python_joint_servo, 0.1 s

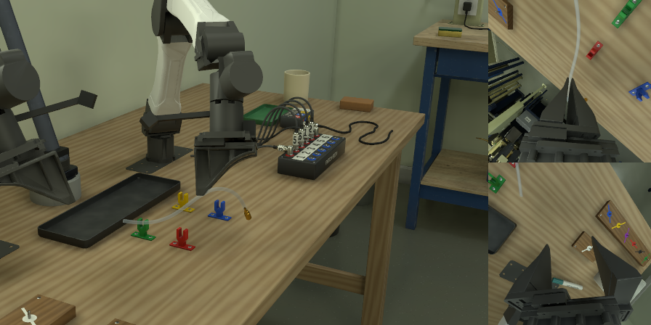R joints -7 -46 132 70 84 120, 251 -269 153, 41 5 -91, 75 -59 30, 75. L joints 42 26 80 49 82 64, 365 -62 112, 22 -39 -89, -29 85 -44, 5. Camera 872 -985 536, -40 85 -34, 90 43 3
right.servo_j([-0.127, -0.807, 2.312, 1.224, 1.472, 2.086])
right.gripper.move(0.075)
left.servo_j([0.735, 0.445, 1.402, 0.852, 1.425, 1.115])
left.gripper.move(0.005)

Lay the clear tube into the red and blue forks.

left.servo_j([0.792, 0.397, 1.403, 0.856, 1.534, 0.868])
left.gripper.move(0.003)
